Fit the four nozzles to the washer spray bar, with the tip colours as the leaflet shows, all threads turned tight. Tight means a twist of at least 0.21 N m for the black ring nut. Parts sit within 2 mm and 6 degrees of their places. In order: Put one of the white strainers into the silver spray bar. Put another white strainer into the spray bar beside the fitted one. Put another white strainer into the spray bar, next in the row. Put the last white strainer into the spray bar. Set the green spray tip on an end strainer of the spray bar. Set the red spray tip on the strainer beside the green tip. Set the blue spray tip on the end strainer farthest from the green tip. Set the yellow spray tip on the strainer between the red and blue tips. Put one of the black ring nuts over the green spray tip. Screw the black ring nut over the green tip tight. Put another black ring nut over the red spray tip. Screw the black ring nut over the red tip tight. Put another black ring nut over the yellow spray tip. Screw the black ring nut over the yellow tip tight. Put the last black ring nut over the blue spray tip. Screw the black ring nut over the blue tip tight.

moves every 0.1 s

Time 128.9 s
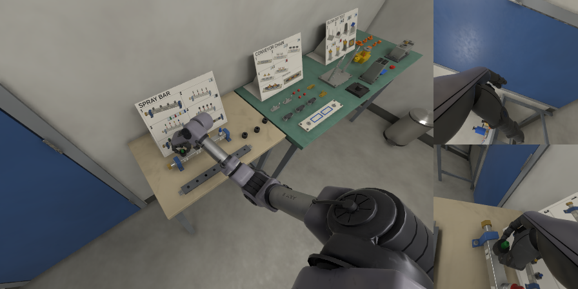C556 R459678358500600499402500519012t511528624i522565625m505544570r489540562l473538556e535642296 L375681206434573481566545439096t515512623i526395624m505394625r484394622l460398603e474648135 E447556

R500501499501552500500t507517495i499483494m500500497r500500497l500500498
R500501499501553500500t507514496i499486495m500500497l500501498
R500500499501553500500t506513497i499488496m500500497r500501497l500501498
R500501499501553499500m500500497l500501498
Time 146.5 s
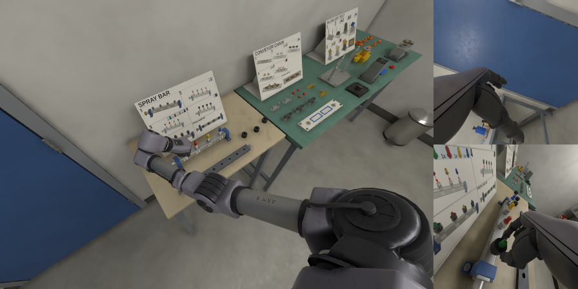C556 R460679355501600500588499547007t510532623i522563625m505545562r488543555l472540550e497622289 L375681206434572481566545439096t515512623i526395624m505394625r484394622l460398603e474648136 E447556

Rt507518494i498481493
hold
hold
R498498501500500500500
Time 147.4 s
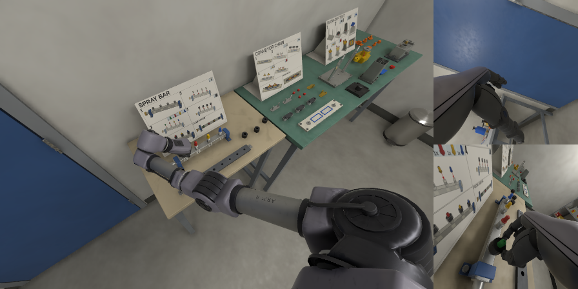C556 R461679355503600500589498545002t509536622i522561625m505545562r488543555l472540550e497621289 L375681206434573481566545439096t515512623i526395624m505394625r484394622l460398603e474648136 E447556

hold
Rt507516494
hold
R494498504500497502500t507509497i499486494m500500501r500500501l500500501
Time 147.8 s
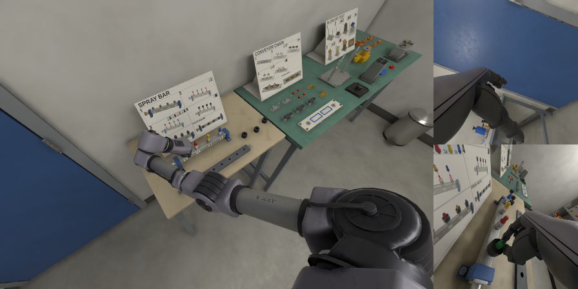C556 R462679355504600500590496544000t513549618i521555623m505545562r488543555l472540550e497621289 L375681206434573481566545439096t515512623i526395624m505394625r484394622l460398603e473648136 E447556

R490498505500494504500t503492503i500498499m500499505r500498505l500499504
R488497506500487504500t500477507i501510502m500498510r500499505
R489497506500477503500t499473507i501514502m500499508r500497507l501497506
R489498505500466503500t502468507i501514501m500500506r500498507l501498506
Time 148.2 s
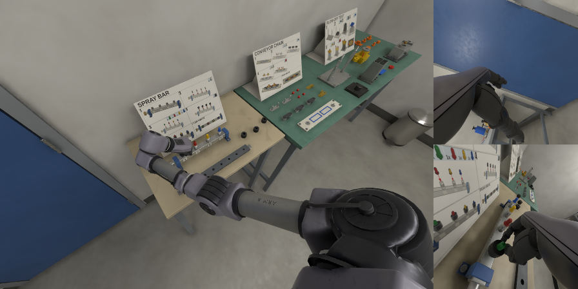C556 R461679356502600500580498559000t508547618i522563625m505543571r488541561l473539555e500626287 L375681206434573481566545439096t515512623i526395624m505394625r484394622l460398603e473648136 E447556

R490500502499454503500t506466507i501508501m500500503r500499505l500499504
R490502499499448502500t509465506i500502500l500500502
R491503497500447501500t511465505
R491504495500450502500t512465504
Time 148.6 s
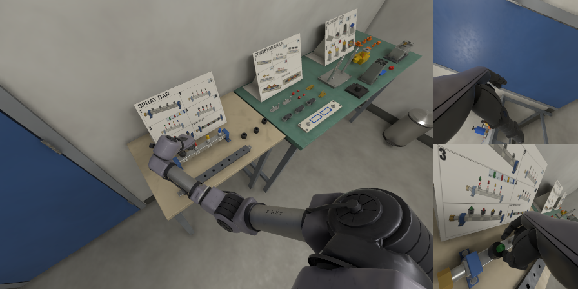C556 R460683358502600500522500598009t507533621i523570625m505543574r489540566l473537559e512646277 L374687206434573482566545439096t515512623i526395624m505394625r484394622l460398603e472654134 E447556

R492504493499459502500t513467503
R498500500501471501500t503503500
R501499503501485500500t498516500
Rt496519500
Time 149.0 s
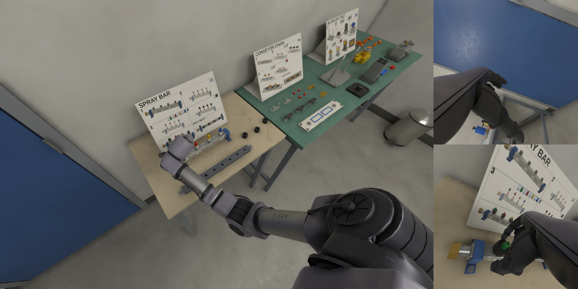C556 R460679358501600500479500598030t518512625i523570625m505543574r489540566l473537559e521645277 L375681206434573482566545439096t515512623i526395624m505394625r484394622l460398603e474648135 E447556

hold
hold
hold
R500500500500501501500t500501500i500497500
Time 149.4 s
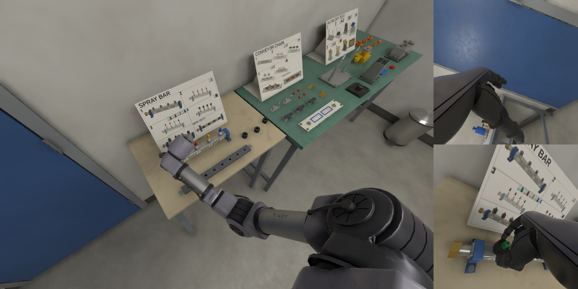C556 R459679357501600500479500598019t515522625i523570625m505543574r489540566l473537559e521645277 L375681206434572481566545439096t515512623i526395624m505394625r484394622l460398603e474648135 E447556

R500500499500503501500t500505500i500496500
R500500499500505500500i500496500
R500500500500507500500t500505500i500498500
R500500500500511500500t500507498i499493498
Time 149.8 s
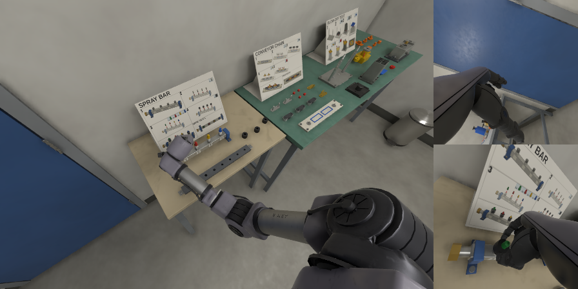C556 R459679357500600500484500599015t515525625i522568626m505543574r489540566l473537559e520644276 L375681206434572481566545439096t515512623i526395624m505394625r484394622l460398603e474648135 E447556

R500500500500517500500t502521493i498480493m500500498r500500498l500501498
R500500500500524500500t504533487i497468486m500500497r500500497l500500497
R500500499500529500500t505528490i498473489m500500497
R500499499500531499500t506519495i499482494m500500497r500500497l500500498
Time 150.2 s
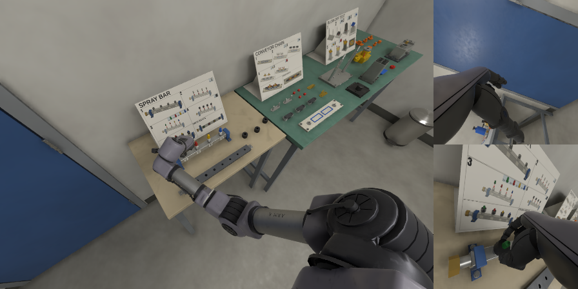C556 R459679357499600500519500598010t510529623i522565625m505543571r489540563l473538557e514641277 L375681206434572481566545439096t515512623i526395624m505394625r484394622l460398603e474648135 E447556

R501499499500532499500t509516495i499483494m500500497r500500497l500500498
R501499499500532500500t511520494i499480493m500500497l500500498
R500499499500531500500t511523492i498477491m500500497r500500497l500500498
R497499500500523500500t511525491i498475490m500500497l500501498
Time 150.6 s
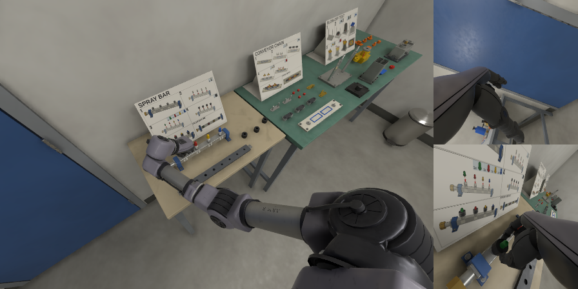C556 R460679356500600500561500580009t509529623i522564625m505543568r489540560l473538554e505633282 L375681206434572481566545439096t515512623i526395624m505394625r484394622l460398603e474648136 E447556

R496499500499515500500t512528489i498473488m500500497r500501497l500501498
R497498500499512500500t515530488i498471486m500500497l500501498
R496498501500511501500t515528489m500501498r500501498
R495498502500510501500t513526490i498473487m500501498r500501499l500501499
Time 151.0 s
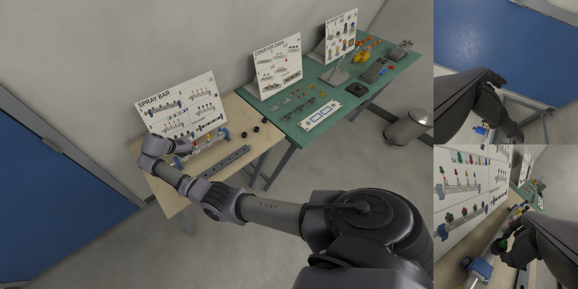C556 R460679356501600500575499566006t509532623i522563624m505544564r488541557l473539552e501629285 L375681206434573481566545439096t515512623i526395624m505394625r484394622l460398603e474648136 E447556

R494498503500511501500
R494498503500514501500t514524491i498475489m500501499r500502499l500501499
R494498503500517502500
R494497503500512502500t508521492i498478490
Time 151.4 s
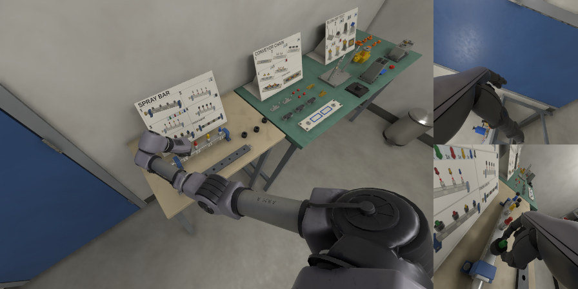C556 R460679355501600499585499552006t508533622i522563624m505545563r488543556l472540551e497622289 L375681206434573481566545439096t515512623i526395624m505394625r484394622l460398603e474648136 E447556

Rt509519493i498479491
R494497505t508517494i498480492
Ri499481492
R498499502500500500500t509515495
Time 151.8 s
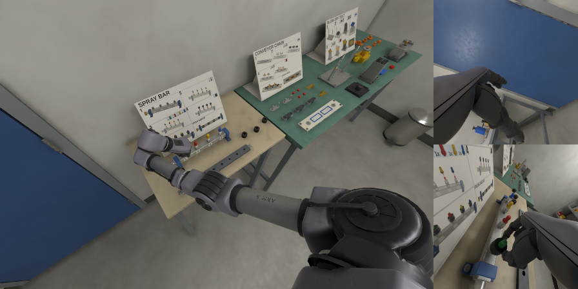C556 R460679355501600499589500545003t508535622i522563624m505545562r488543556l472540551e497621290 L375681206434573481566545439096t515512623i526395624m505394625r484394622l460398603e474648136 E447556

hold
Rt509518494i498479492
hold
R499499501500500500500
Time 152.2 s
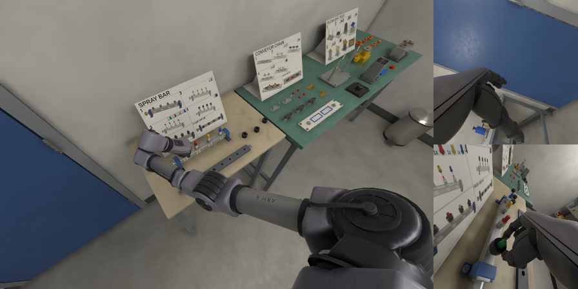C556 R461679355502600499589499545002t508536622i522561624m505545562r488543556l472540551e497621290 L375681206434573481566545439096t515512623i526395624m505394625r484394622l460398603e474648136 E447556

hold
Rt508518494i498480492
hold
hold
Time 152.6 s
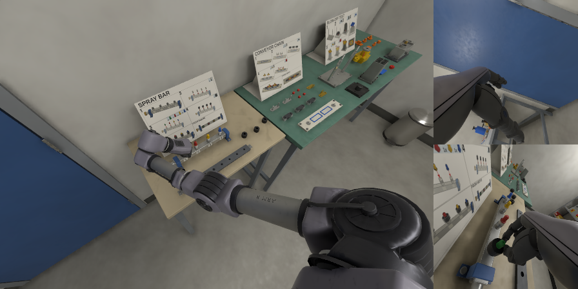C556 R462679355503600499590497544000t512549618i521555623m505545562r488543556l472540551e497621289 L375681206434573481566545439096t515512623i526395624m505394625r484394622l460398603e473648136 E447556

Rt505507498i499482492
hold
Rt503503498
R491498502500497502500t502498499i499487494m500499501r500499501l500500501
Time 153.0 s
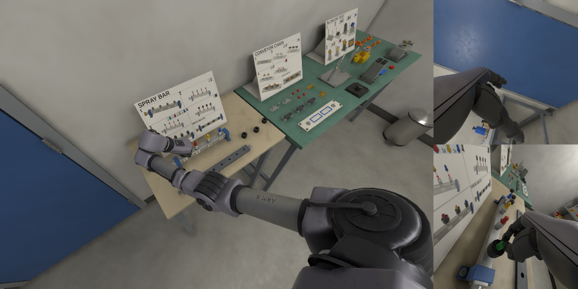C556 R462679355503600499590497544000t514553617i521554623m505545562r488543556l472540551e497621289 L375681206434573481566545439096t515512623i526395624m505394625r484394622l460398603e473648135 E447556

R488497504500493503500t500485503i500501500m500499505r500498504l500499504
R487497505500485504500t498472506i501514503m500499507r501496507l501498507
R488497504500475504500t498470507i502518504m500498508r500498507l500499506
R489498503500464503500t501465508i502516502m500499507r500499506l500499505
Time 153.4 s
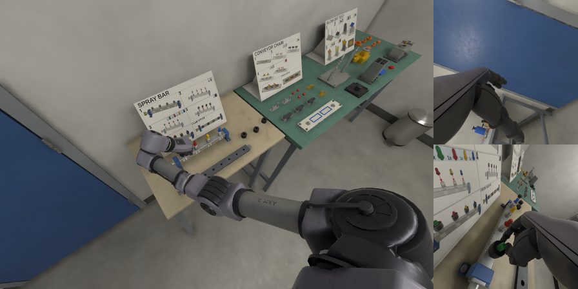C556 R462679356502600499583499556000t509550615i522562625m505544568r489540561l473538556e501627286 L375681206434573481566545439096t515512623i526395624m505394625r484394622l460398603e473648135 E447556

R489500501500454502500t505465508i501507500m500500505r500500504
R490504499500448501500t509465508i500501499
R496507498500446500500t512472506i500498500
R502502501501451500500t506496502i500498500
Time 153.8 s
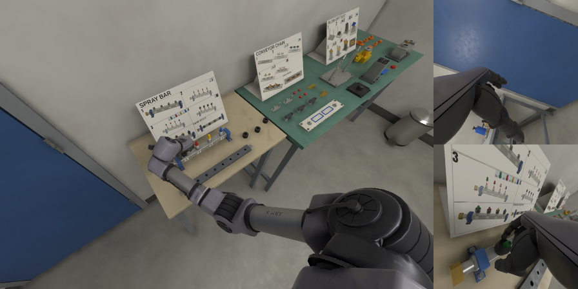C556 R459679356500600499521501598032t514510624i523572626m505543574r489540566l473538559e513640278 L375681206434572481566545439096t515512623i526395624m505394625r484394622l460398603e474648135 E447556

R501499502501458501500t501510500
R499499501501472501500t499514499
Rt498511499i500499499
R500500500500497501500t499505500
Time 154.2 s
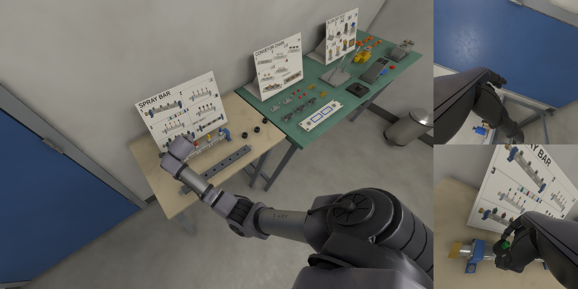C556 R459679357500600500479500598021t515521624i523570626m505543574r489540566l473538559e521645277 L375681206434573481566545439096t515512623i526395624m505394625r484394622l460398603e474648135 E447556

hold
Rt500498500
R500500500500501500500t500501500i500497500
R500500500500502500500t500505500i500496500
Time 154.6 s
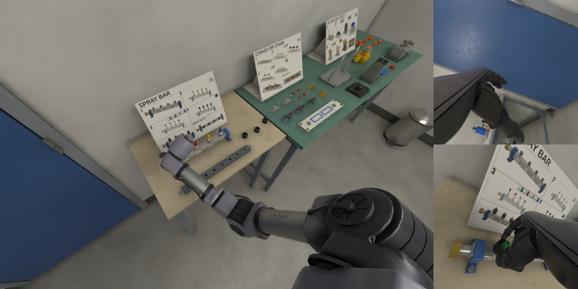C556 R459679357500600500479500598020t515522624i522569625m505543574r489540566l473538559e521645277 L375681206434572481566545439096t515512623i526395624m505394625r484394622l460398603e474648135 E447556

R500500500500504500500t500509500i500496500
R500500500500506500500t500504500i500501500
R500500499500510500500t501507498i500492498
R500500500500515500500t502520493i498478492m500500497r500501498l500500498
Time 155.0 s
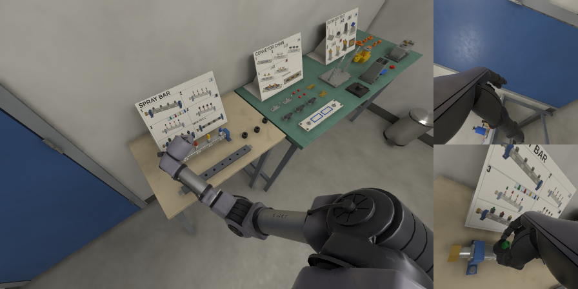C556 R459679357500600500489500599015t515526624i522568626m505543574r489540566l473538559e520644276 L375681206434572481566545439096t515512623i526395624m505394625r484394622l460398603e474648135 E447556

R500500500500521500500t504532487i497466484r500500497
R500500500500527499500t505534486i497465483m500500497l500500497
R500500499500530499500t507535486m500500497r500500497
R501499499500532500500t509531488i497469485m500500497r500500497l500500498
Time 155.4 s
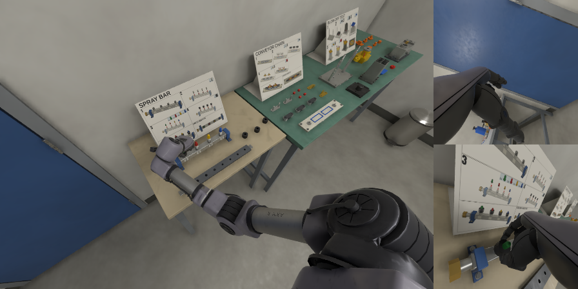C556 R459679357500600500525500597010t508529623i522564625m505544571r489540563l473538557e513640278 L375681206434572481566545439096t515512623i526395624m505394625r484394622l460398603e474648135 E447556

R502499499500532500500t513533486i497467483m500500497l500500498
R502500498500532499500t515532487i498469485m500500497r500500497l500500498
R501500498499527499500t516530488i497470486m500500497l500500498
R498499499499517500500t516528489i498472487m500500497r500501497l500501498
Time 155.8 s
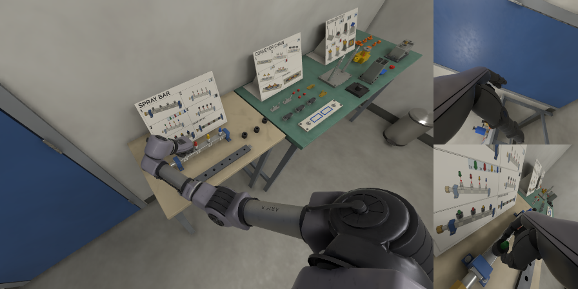C556 R460679356500600500565500576008t507530623i522563625m505544567r489540559l473538554e504632283 L375681206434572481566545439096t515512623i526395624m505394625r484394622l460398603e474648135 E447556

R497499500499512500500t516526490i498473488m500500497l500501498
R497499500500511500500t516525491i498474489r500501498l500501498
R496498500500511501500m500501498r500501499
R494498502500510502500t514523492i498476489r500501499l500501499
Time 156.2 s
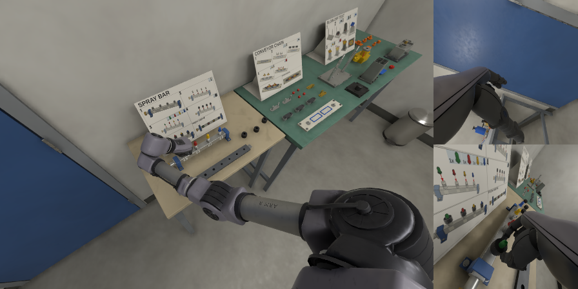C556 R460679356501600500577499564007t509531622i522563625m505544564r488541557l473539552e501628285 L375681206434573481566545439096t515512623i526395624m505394625r484394622l460398603e474648136 E447556

R494498503500513501500t514521493i498477490m500501499r500501499l500501499
R494498503500517501500t515520493i498478490r500501499
R494498503500514501500
R494498504500507501500t508518495i498480492
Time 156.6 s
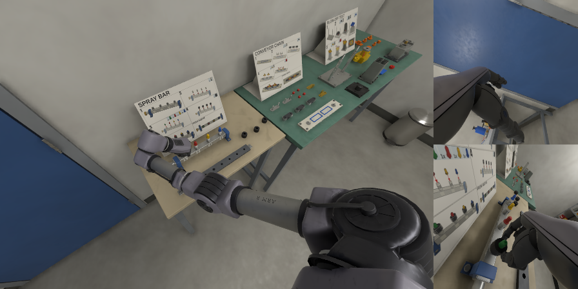C556 R460679355501600500587499549006t508532622i522563625m505545563r488542556l472540551e497622289 L375681206434573481566545439096t515512623i526395624m505394625r484394622l460398603e474648136 E447556

Rt508517495
R494497505t508517494
hold
R498499502500500500500t509514495i498481492
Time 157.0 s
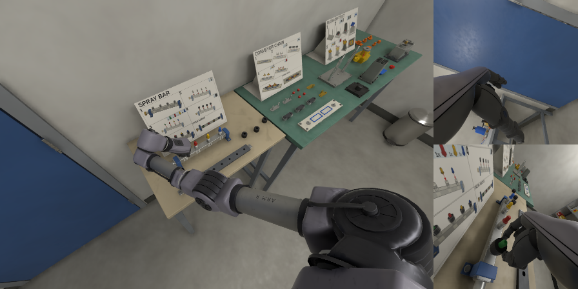C556 R460679355502600500589499545004t507535622i522562625m505545563r488543556l472540551e496621290 L375681206434573481566545439096t515512623i526395624m505394625r484394622l460398603e474648136 E447556

hold
Rt509517495i498479492
hold
hold
R499499501500500500500
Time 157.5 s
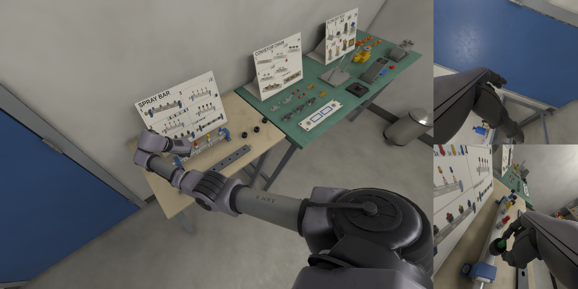C556 R461679355503600499589498545003t508535622i522561625m505545563r488543556l472540551e497621290 L375681206434573481566545439096t515512623i526395624m505394625r484394622l460398603e474648136 E447556

hold
Rt508517494i498479491
hold
Rt508517494
R495499504500498502500t508513496i499484494m500500501r500500501l500500501
R492498506500497503500t506501500i500497498m500499505r500499505l500499504
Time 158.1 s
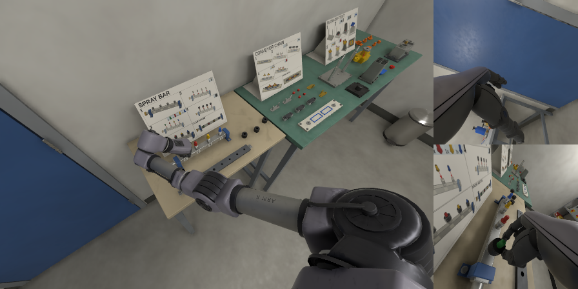C556 R462679355503600499589497545000t509537622i521558624m505545563r488543556l472540551e497621289 L375681206434573481566545439096t515512623i526395624m505394625r484394622l460398603e474648136 E447556

R491497507501495504500t504489502i501509501m500499506r500500507l501497506
R492497507501493503500t506485503i501512501m500498508r500498508l500499505
R493497506500488502500t508484502i501512501m500500507r500498506l500499505
R497499503500481500500t508489501
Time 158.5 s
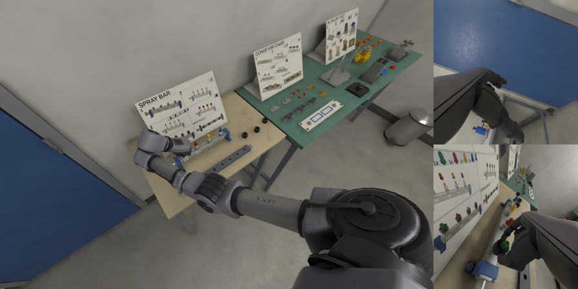C556 R459678357500600500584500554019t514523624i523570626m505543572r489541564l473538557e498623288 L374681206434572482566545439096t515512623i526395624m505394625r484394622l460398603e474648135 E447556

R502502499500473500500t502496500i500502500
R502502499500464500500t500501500i500499500m500500501
R500500501500458500500t498503500i500498500
R500500501500457500500
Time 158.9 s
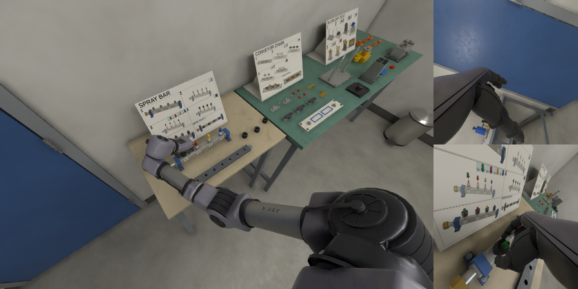C556 R459679357500600500555500584023t516519624i523573626m505544574r489540566l473538559e508636280 L375681206434573481566545439096t515512623i526395624m505394625r484394622l460398603e474648135 E447556

R500500501500462501500
R500500501500467501500
R500500501501478500500
R500500500501491500500
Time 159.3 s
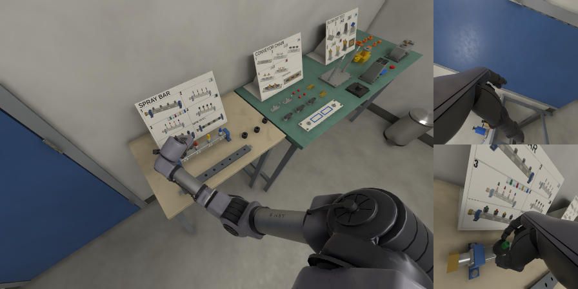C556 R459679357500600500503500600021t515521625i523572626m505543574r489540566l473538559e517643276 L375681206434573482566545439096t515512623i526395624m505394625r484394622l460398603e474648135 E447556

hold
hold
hold
Rt500502500i500497500
Rt500506500i499494500
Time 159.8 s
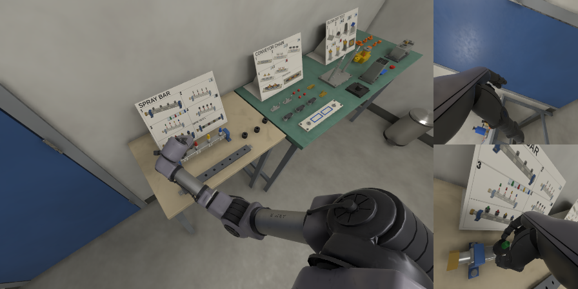C556 R459679357500600500501500600021t515521625i523571626m505543574r489540566l473538559e517643276 L375681206434572481566545439096t515512623i526395624m505394625r484394622l460398603e474648135 E447556

Rt500509500i499491500
Rt500511500i499490500
Rt500501499i500497499
Rt502515495i499484494m500500498r500500499l500500499
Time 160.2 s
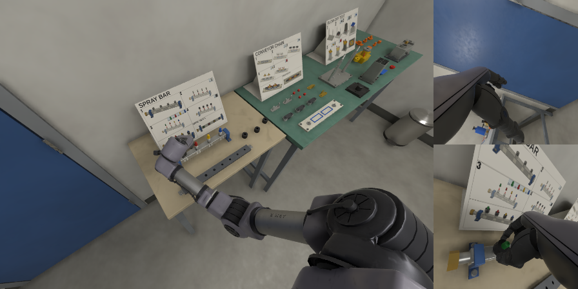C556 R459684356500600500502500600014t515526625i522566627m505543574r489540566l473538559e516649275 L374687206434572482566545439096t515512623i526395624m505394625r484394622l460398603e472654135 E447556

Rt504529488i498471486m500500497r500500497l500500497
Rt504537484i497464481m500500497
Rm500500497r500500497
Ri497464482m500500497r500500497l500500498
